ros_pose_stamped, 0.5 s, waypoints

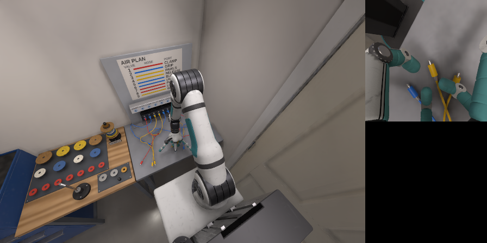R 421 0 46, -36 17 -92, 83 -39 -40, 38, tips 0 -27 133, 113 -37 129, 16 22 132, -15 22 133, -112 -37 129. Base. Camera 11 152 880, 57 -29 -77, -45 -89 0
pose: {position: {x: 0.4215, y: 0.0001, z: 0.0461}, orientation: {x: -0.825, y: -0.527, z: 0.109, w: 0.172}}
gripper: {position: 0.0381}
thumb: {thumb_x: 0.0000, thumb_y: -0.0270, thumb_z: 0.1327}
index: {index_x: 0.1130, index_y: -0.0368, index_z: 0.1291}
middle: {middle_x: 0.0160, middle_y: 0.0220, middle_z: 0.1323}
ring: {ring_x: -0.0153, ring_y: 0.0222, ring_z: 0.1330}
little: {little_x: -0.1123, little_y: -0.0365, little_z: 0.1294}
base: {forward: 0.0000, left: 0.0000, turn_left: 0.000}

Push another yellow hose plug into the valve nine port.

pose: {position: {x: 0.4341, y: -0.0100, z: 0.0569}, orientation: {x: -0.825, y: -0.527, z: 0.110, w: 0.172}}
gripper: {position: 0.0386}
thumb: {thumb_x: 0.0000, thumb_y: -0.0265, thumb_z: 0.1326}
index: {index_x: 0.1129, index_y: -0.0369, index_z: 0.1290}
middle: {middle_x: 0.0160, middle_y: 0.0221, middle_z: 0.1321}
ring: {ring_x: -0.0152, ring_y: 0.0220, ring_z: 0.1323}
little: {little_x: -0.1129, little_y: -0.0367, little_z: 0.1299}
base: {forward: 0.0001, left: 0.0000, turn_left: 0.000}
